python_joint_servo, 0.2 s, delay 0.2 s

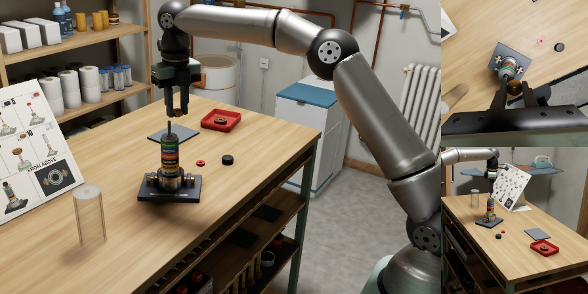R joints 15 41 32 54 -20 90 -146, 665 4 227, 0 0 -100, -40 -92 0, 28. Torso joints 464. Camera 14 778 651, 49 -74 -46, -82 -57 3
arm.servo_j([0.257, 0.717, 0.557, 0.947, -0.353, 1.564, -2.549])
arm.gripper.move(0.028)
torso.move(0.464)

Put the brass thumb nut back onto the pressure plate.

arm.servo_j([0.203, 0.761, 0.554, 0.860, -0.370, 1.601, -2.547])
arm.gripper.move(0.018)
